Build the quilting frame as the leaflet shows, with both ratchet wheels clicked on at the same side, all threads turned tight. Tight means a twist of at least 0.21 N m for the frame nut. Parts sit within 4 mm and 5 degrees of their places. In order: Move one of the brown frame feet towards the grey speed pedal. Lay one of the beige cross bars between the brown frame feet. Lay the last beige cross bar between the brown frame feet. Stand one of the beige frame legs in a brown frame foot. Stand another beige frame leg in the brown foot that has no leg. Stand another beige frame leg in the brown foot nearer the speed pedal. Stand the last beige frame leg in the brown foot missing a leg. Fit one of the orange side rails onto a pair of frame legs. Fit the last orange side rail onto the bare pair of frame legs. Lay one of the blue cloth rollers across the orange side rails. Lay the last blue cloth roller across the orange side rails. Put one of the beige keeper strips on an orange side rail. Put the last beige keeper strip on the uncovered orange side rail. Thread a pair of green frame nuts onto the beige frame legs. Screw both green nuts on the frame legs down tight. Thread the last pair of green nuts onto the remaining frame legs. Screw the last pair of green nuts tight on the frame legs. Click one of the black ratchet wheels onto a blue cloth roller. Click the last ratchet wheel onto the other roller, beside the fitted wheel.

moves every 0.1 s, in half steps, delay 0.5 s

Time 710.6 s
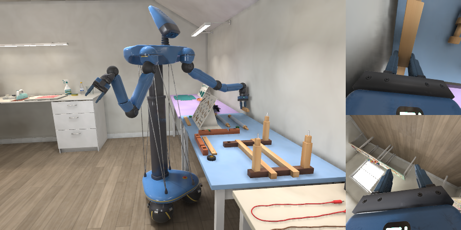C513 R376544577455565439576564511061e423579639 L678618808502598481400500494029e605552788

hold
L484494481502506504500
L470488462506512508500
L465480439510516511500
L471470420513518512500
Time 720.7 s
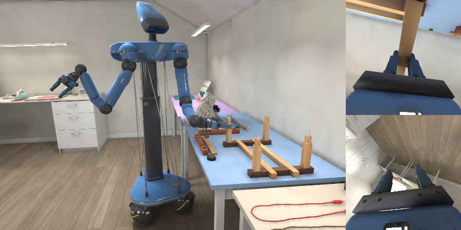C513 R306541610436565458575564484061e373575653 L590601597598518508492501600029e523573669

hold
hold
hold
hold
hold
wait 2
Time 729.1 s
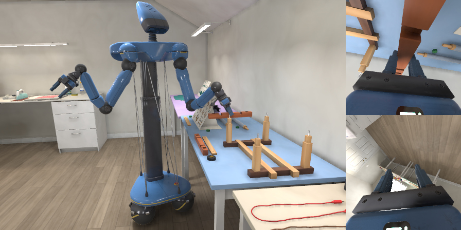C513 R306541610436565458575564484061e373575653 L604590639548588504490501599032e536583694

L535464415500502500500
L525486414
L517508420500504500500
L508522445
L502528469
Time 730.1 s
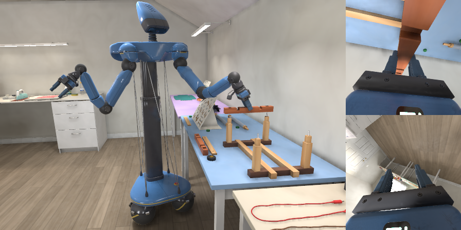C513 R306541609436565458575564484061e373575653 L622575599547588504491500600032e555553660

hold
hold
hold
hold
L499502501
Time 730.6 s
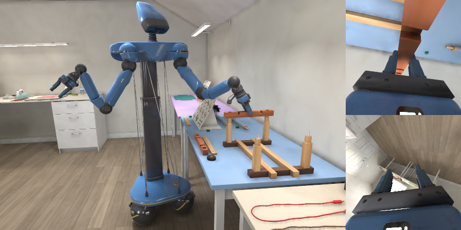C513 R306541610436565458575564484061e373575653 L622581599548588504492500600032e554554661

L499506501500502500500
L499508501
L500506503
L500506500
L500506500
L500504500
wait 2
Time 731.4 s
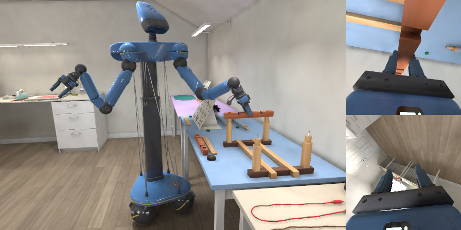C513 R306541610436565458575564484061e373575653 L622583599548588503493500600032e554555662

hold
hold
hold
L499496501
hold
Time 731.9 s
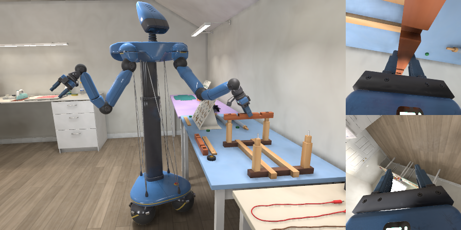C513 R306541610436565458575564484061e373575653 L622584599548588503493500600032e554556662

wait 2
L499508501
L499520501
L499524501
L500522500
L500516500
L499512501
L499506501
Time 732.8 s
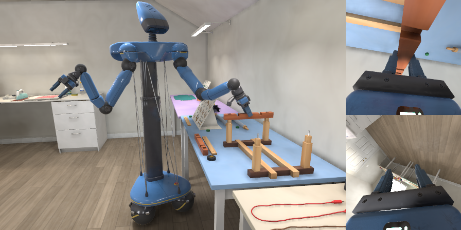C513 R306541610436565458575564484061e373575653 L622585599548588503493500600032e553556662

L499504501
hold
L500504500
hold
hold
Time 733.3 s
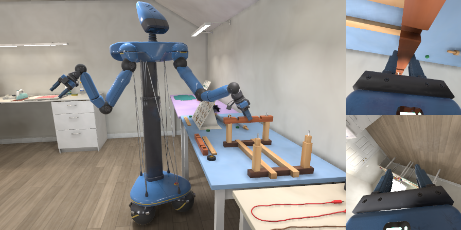C513 R306541610436565458575564484061e373575653 L622591599548588503493500600032e553557663

L500504500500500500520
hold
hold
hold
L500496500
L499478501
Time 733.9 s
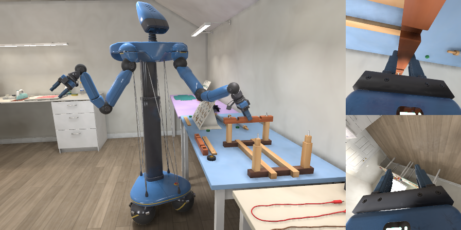C513 R306541610436565458575564484061e373575653 L622591599548588503493500600032e553557663

L499456501500502500500
L489446498500508500500
L474448495499514501503
L452454493497524500500
L433462493497530500500
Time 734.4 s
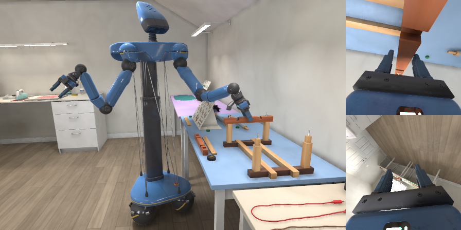C513 R306541610436565458575564484061e373575653 L622591599548588503493500600052e553558663

L421474494497532500500
L415486497497534500500
L412498500499534501500
L414506505499534501500
L420514510499534501500
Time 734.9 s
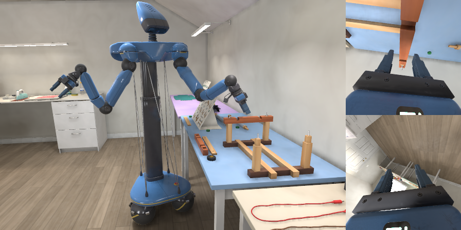C513 R306541610436565458575564484061e373575653 L616578598548588496504502600055e551559663

L421522514500534500500
L424528517500534500500
L428532518500534500500
L434534515500536500500
L440536512500534500500
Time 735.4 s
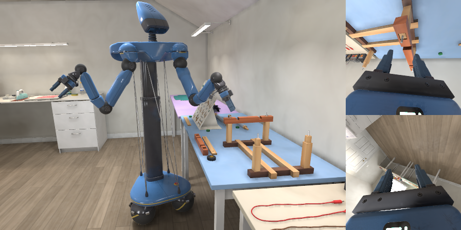C513 R306541610436565458575564484061e373575653 L593575598543588479536504593055e540569669

L445540506503534500500
L449542502501534499500
L455542499500534500500
L457542496501534499500
L459542494501534499500
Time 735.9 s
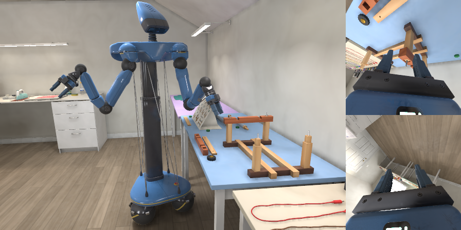C513 R306541610436565458575564484061e373575653 L572583602535587466565504576055e530579682

L459544494501534499500
L462544494501534499500
L462542494500534500500
L462540494500534500500
L466540496501530499500
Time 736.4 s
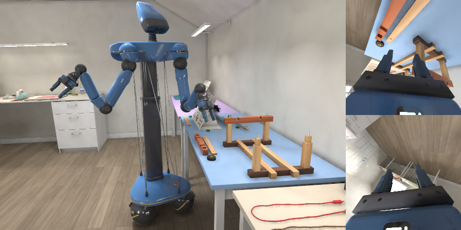C513 R306541610436565458575564484061e373575653 L558594602523587457586502551055e525585692

L473530497501524499500
L480520498500518500500
L490512499
L497504500500502500500
hold
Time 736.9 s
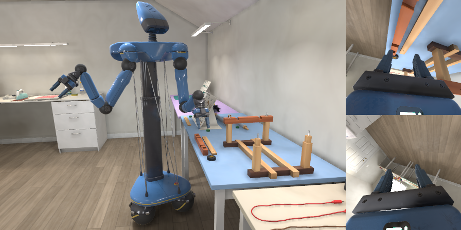C513 R306541610436565458575564484061e373575653 L547606601509588453598501520055e522587699

hold
L500518500499502499500
L500540500
L500552500
L501552499
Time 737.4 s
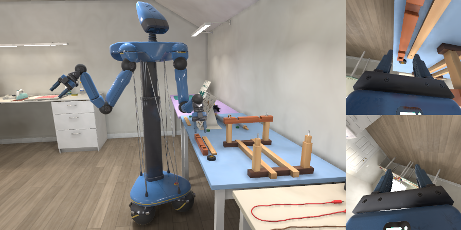C513 R306541610436565458575564484061e373575653 L543611600503588452600500507055e522587700

L500550500
L500544503
L500536500
L500526500
L500514500
